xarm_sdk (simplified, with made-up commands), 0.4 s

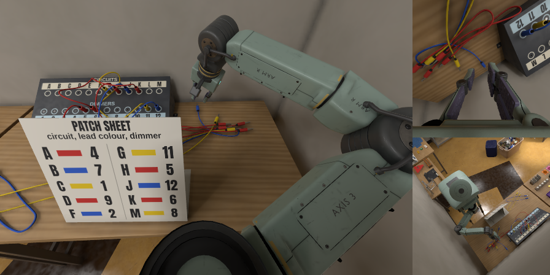R 744 -1 993, 47 17 -87, 39 84 38, 28. Base. Head -2 47. Camera 236 -3 1312, 68 -2 -73, -3 -100 0
arm.set_servo_cartesian([743.7, -0.7, 993.0, 156.2, 19.0, 146.7])
arm.set_gripper_position(197)
base.move(0.0, 0.0, 0.0)
head.move(-2.0, 47.0)

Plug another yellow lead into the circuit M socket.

arm.set_servo_cartesian([754.0, -53.0, 931.4, 167.8, 23.4, 156.4])
base.move(0.2, 0.1, 0.0)
